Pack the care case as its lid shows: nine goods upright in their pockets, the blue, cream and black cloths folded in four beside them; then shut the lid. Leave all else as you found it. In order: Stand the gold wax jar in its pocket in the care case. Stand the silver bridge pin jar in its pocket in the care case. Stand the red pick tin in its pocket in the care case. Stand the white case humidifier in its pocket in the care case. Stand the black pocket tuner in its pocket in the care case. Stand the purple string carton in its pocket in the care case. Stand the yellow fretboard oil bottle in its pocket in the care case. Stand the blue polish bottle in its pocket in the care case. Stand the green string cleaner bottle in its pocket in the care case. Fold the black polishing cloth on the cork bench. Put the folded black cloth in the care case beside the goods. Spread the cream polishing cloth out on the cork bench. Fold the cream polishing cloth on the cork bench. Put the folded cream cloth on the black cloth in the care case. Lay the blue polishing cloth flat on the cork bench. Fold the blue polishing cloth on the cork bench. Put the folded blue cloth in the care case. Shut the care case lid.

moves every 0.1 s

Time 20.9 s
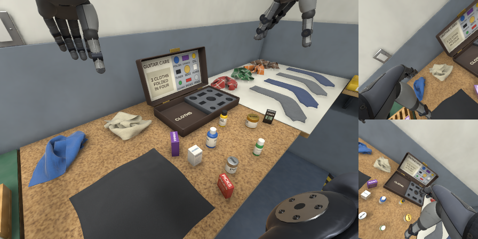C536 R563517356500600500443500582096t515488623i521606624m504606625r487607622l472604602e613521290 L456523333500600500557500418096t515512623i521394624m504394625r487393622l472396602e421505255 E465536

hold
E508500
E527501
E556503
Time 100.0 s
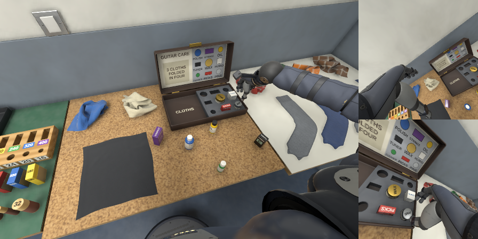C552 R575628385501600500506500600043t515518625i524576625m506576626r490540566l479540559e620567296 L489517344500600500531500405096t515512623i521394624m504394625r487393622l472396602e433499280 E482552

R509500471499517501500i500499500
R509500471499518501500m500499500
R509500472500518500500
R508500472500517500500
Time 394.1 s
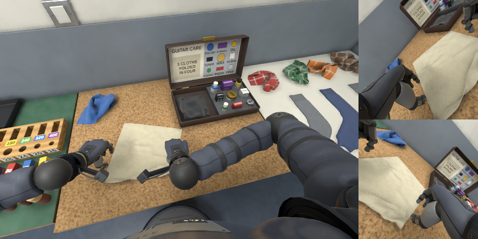C555 R494642305499600507481493598019t515523624i515570626m507544574r490540566l479539559e574597308 L434642305499600506483506402022t515479624i515427625m507456574r490459566l479461559e365572236 E492555

R499499513496508500500 L504500526496503499500
R499498512496508500500i500501500 L503499525497503499500
R499498510496507500500 L503499521498503500500
R500499507497505500500 L502499515498502500500
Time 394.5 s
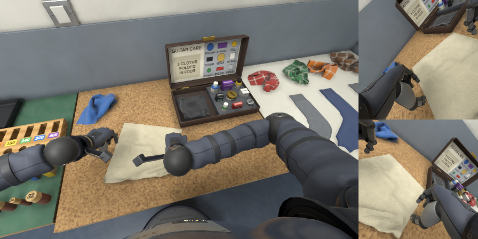C555 R494642310500600501493499600019t515523624i515571626m507544574r490540566l479539559e573598308 L436642315500600501478501402024t515480624i515426625m507456574r490459566l479461559e367575244 E492555

L501499508
R500500501
hold
hold
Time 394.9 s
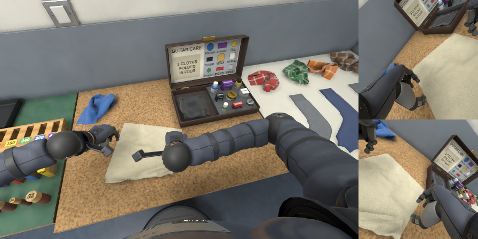C555 R494641311500600500495500600020t515523624i515571626m507544574r490540566l479539559e573598308 L436641318500600500478500403024t515480624i515426625m507456574r490459566l479461559e368575246 E492555

R501503499500501500500 L500504500
R502508499500503500500e499502499 L500509500500499500500
R503514498500505500500 L499514500500498500500
R503517497500505500500 L499517500500498500500
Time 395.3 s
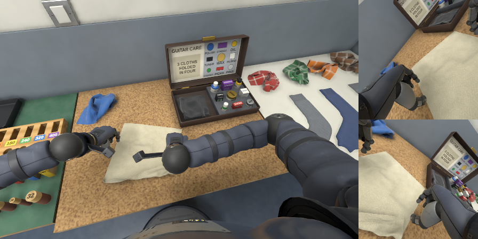C555 R495645311500600500499500600020t515523624i515571626m507544574r490540566l479539559e573599307 L436645318500600500479500402024t515480624i515426625m507456574r490459566l479461559e368577246 E492555

R503519497500506500500 L499518501500498500500
R503519498500506500500 L500518500500498500500
R503516497500505500500 L500515500501498500500
R502511498500504500500 L500511500
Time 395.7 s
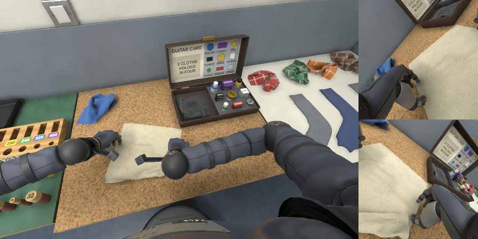C555 R496652310500600500507500600020t515523624i515571626m507544574r490540566l479539559e573603304 L436652318500600500482500402024t515480624i515426625m507456574r490459566l479461559e370580246 E492555

L500505500500499500500
R502504499
Ri500500499 Lt500501500
hold
Ri499499500
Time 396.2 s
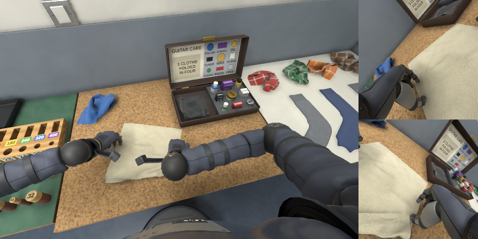C555 R496653310500600500509500600019t515523624i515572625m507544574r490540566l479539559e573604304 L436653318500600500483500402025t515481624i515426625m507456574r490459566l479461559e370581246 E492555

Rt500507499i500492499m500500499r500500499 Lt501492499i501508499r500500499
Rt501516496i502483496m500500497r500500497l501501498 Lt502483497i502516497m500500497r500500497l500500498
Rt502525493i504476493 Lt502477494i503523494l501500497
Ri503481494m500500497r500500497l501500497 Lt501479494i502519494m500500497r500500497
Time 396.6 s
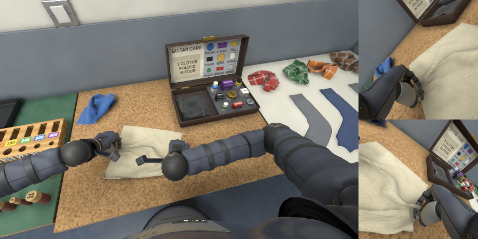C555 R496653309500600500509500600000t516539621i517554621m507544571r490540563l479540557e573604303 L436653318500600500483500401000t517462620i518445621m507456571r490459564l479461557e370581246 E492555

Rt501510497i501491497m500500497r500500497l500500498 Lt500490498i500509498m500500497r500500497l501499497
Rt500507499i500494499m500500497r500500497l500500498 Lt500498501i500501501m500500497
Rt500506499i500495499m500500497r500500497l500500498 Lt500500501i500500501m500500497r500500497l500500498
R500501500t501507498i501493498m500500497r500500497l500501498 Lt500501501i500500501m500500497r500500497l500500498
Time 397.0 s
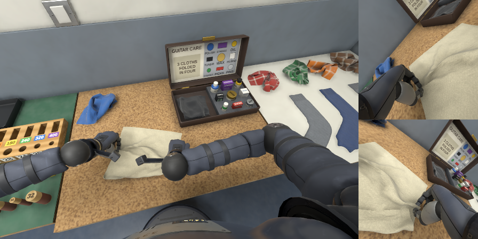C555 R496653310500600500509500600000t516539622i517555623m507544568r490540560l479540555e573604303 L436653318500600500483500402000t516460621i517445622m507456568r490459560l479460554e370581246 E492555

Rt501506499i501494499m500500497l500501498 Lt499502501i499498501m500500497l500500498
Rt501507498m500500497r500501498l500501498 Lt499501501i499500501m500500497r500499498l500499498
Rt501510497i502490497m500500497l500501498 Lt500498500i500502500r500499498
Rt501514495i502487495m500501498r500501498 Lt501495499i501505499l500499499
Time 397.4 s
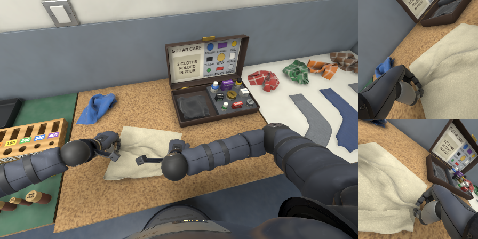C555 R496653310500600500509500600000t516539622i517554623m507544564r490541558l478541552e573604303 L436653318500600500483500401000t516461622i517446623m507456564r490459558l478459552e370581246 E492555

Rt501516494i502485494r499501499l500501499 Lt501487496i502512495r500499499l500499500
Rt502519492i503482492r499501499 Lt502483494i503516493
Rt503526488i505476487r499502499 Lt502478490i504520489m500499499r500499499
Rt503527487i505475486 Lt503478489i504522488l500500499
Rt503527487 Lt503477488i504523487
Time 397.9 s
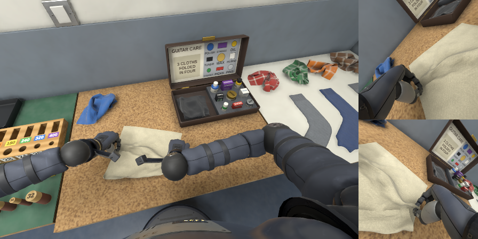C555 R496653310500600500509500600000t516539622i517554623m507545563r490543556l478542551e573604303 L436653318500600500483500401000t515457621i517448623m507455563r490458557l478459551e370581246 E492555

Rt503527487i505474486 Li504524487
Rm500500499 Lt504477488
Rt503528487 Lt504476488
Ri505473486 Li505525486
Lr499499499
Rt504528486
Rt504529486i506472485 Lt504475488
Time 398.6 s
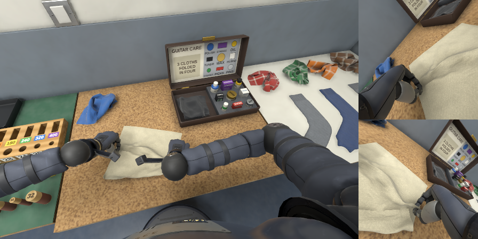C555 R496653310500600500509500600000t515539623i516554624m507545562r490543556l478542551e573604303 L436653318500600500483500401000t514456622i517448623m507455563r489457556l478459551e370581246 E492555

Rl500500499
Lt505475487
Li505526486
R501501501 L500499501
R500495502500499500500 L499493502t505475487
R500488504500498500500t504530485e500491507 L499486502500499500500t505474487i505527485
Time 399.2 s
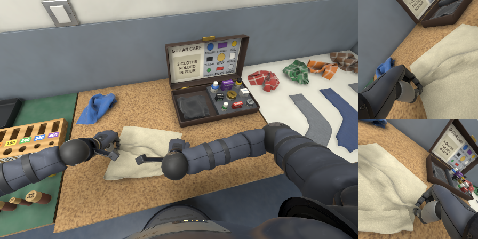C555 R496652310500600500508500600000t515539623i516554624m507545562r489543556l478542551e573603303 L436651318500600500483500401000t514456622i517448624m507455563r489457556l478459551e370581246 E492555

R499479507500497500500 L499478502
R499473508500496500500i506472484 L499473503500499500500i505527484
R499471509500496500500 L498471503500498500500t501504502i499496501m500501502r500501502l501500502e496486503
R499471509500495500500 L499472504500498500500t501500502i499500501m499502511r501503510l501502509
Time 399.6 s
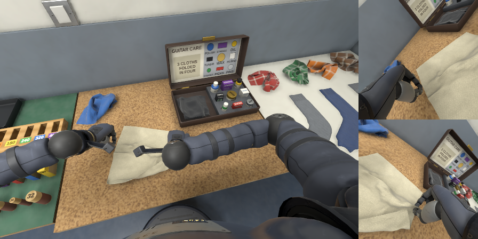C555 R496642313500600500503500600000t515539623i516554624m507545562r489543556l478542551e574598308 L435642319500600500485500401000t514457623i517448624m507455564r489457556l478459551e368576247 E492555

R498473513500495500500 L499473506500498500500
R497475516500496500500 L497475508500498500500t501498500i500503500
R497477518500496500500e502481511 L496477510500497500500t502492497i502508497m500499501r500500501l501500500
R497479518500496500500 L496480510500497500500t501495498i501505498m500500497r500500497l500500497
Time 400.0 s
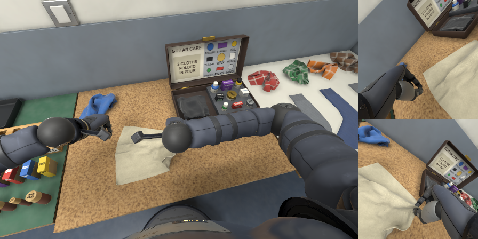C555 R495630320500600500496500600000t515539623i516554624m507545562r489543556l478542551e574591312 L434630323500600500489500401000t514458624i517447625m506457573r490460565l479461559e367572248 E492555

R498488512500497500500 L498488506
R499496504 L500496502m500500497r500500497l500500498
R500500500 Lm500500497r499499498l500499498
Lt501496499m500499498
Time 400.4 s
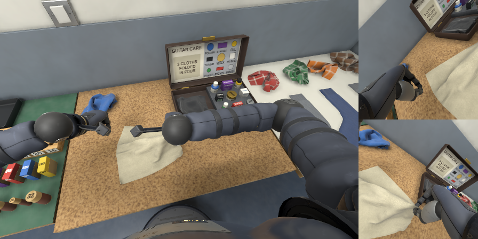C555 R494628322500600500494500600000t515539623i516554624m507545562r489543556l478542551e575589313 L434628324500600500490500401000t514458624i517447625m506457569r490459561l478460555e367572249 E492555

hold
Li501504499
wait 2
Li500504499
hold
L501502498500499500500t501498499i500502499l501501501
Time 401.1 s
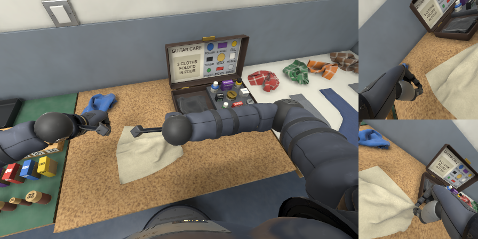C555 R494628322500600500494500600000t515539623i516554624m507545562r489543556l478542551e575589313 L434628324500600500490500401000t514458624i517446626m506456569r490459561l478460555e367572249 E492555

L502505497500498500500t500502499i500500499m500501503r500500502l501501502
L503509495500497500500t500511500i499491500m500501505r500499503l501501504
L505512493500497500500t501505500i500496500m500500505r500499503
L506514492500496500500t501511500i499490500m500500502r500500502l500500502
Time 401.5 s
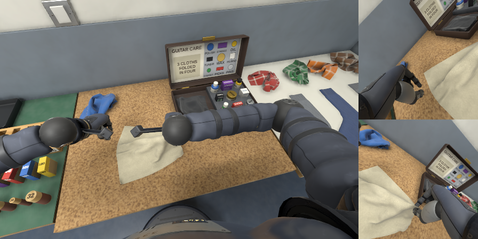C555 R494628322500600500494500600000t515539623i516554624m507545562r489543556l478542551e575589313 L435631322500600500494500400001t515465624i516441625m506457573r490458564l479461559e368574249 E492555

L505514493500496500500t500504500i499496500m500500501l500500501
L505514493500496500500t500511500i499489500r500501501
L506514493500496500500t500503500i499496500
L506514492500496500500t500510500i499489500r500501501
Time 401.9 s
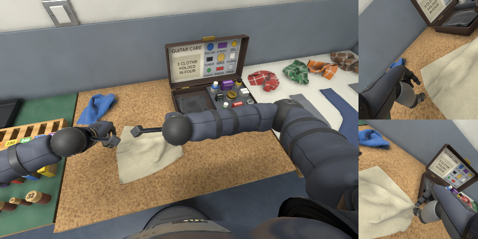C555 R494628322500600500494500600000t515539623i516554624m507545562r489543556l478542551e575589313 L437637319500600500500500400014t515473624i515433625m506457574r490459565l479461559e370578249 E492555

L505514492500496500500t500502500i500497500
L504514494t500510500i500490500
L504516496t500503500i500498500
L503516497t500510500i500490500
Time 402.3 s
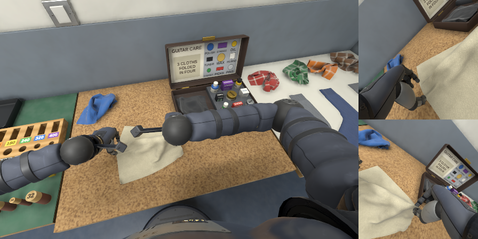C555 R494628322500600500494500600000t515539623i516554624m507545562r489543556l478542551e575589313 L439644316500600500503500400025t515481624i515425625m506457574r490460566l479461560e371582249 E492555

L502516497t500502500i500498500
L502516498t500508500i500492500
L502516498
L501514499i500496500
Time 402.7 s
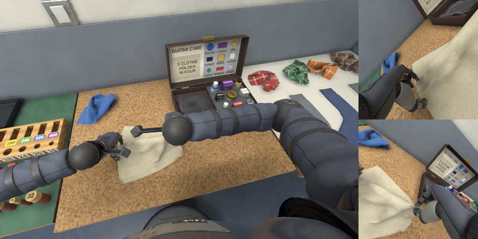C555 R494628322500600500494500600000t515539623i516554624m507545562r489543556l478542551e575589313 L440651315500600500503500400036t515488624i515417626m506457574r490460566l479461560e373585249 E492555

L500510500
L500506500
L500502500
hold
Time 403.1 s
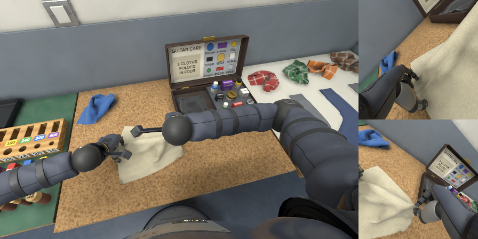C555 R494628322500600500494500600000t515539623i516554624m507545562r489543556l478542551e575589313 L440653315500600500503500400038t514490624i515417625m506457574r490460566l479461560e373587248 E492555

hold
Lt501496500i500502500
Lt501490500i501508500m500500498r500500499l500500499
Lt501484499i501514499m500500497r500500497l501500497
Lt501484498i501515498m500500497
Lt501486498i501513498m500500497r500500497
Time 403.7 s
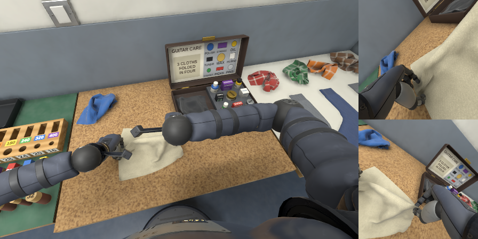C555 R494628322500600500494500600000t515539623i516554624m507545562r489543556l478542551e575589313 L440653315500600500503500400016t515475623i516431624m506457571r490460563l479461557e373587248 E492555

Lt500494499i500505499m500500497r500500497l501500498
Lt500498500l500500498
Lt499504501i499497501m500500501r500500501l501500500
Lt499509502i499492502m500500502l500500503
Lt499511502i499491502m500499504r500500502l500500504
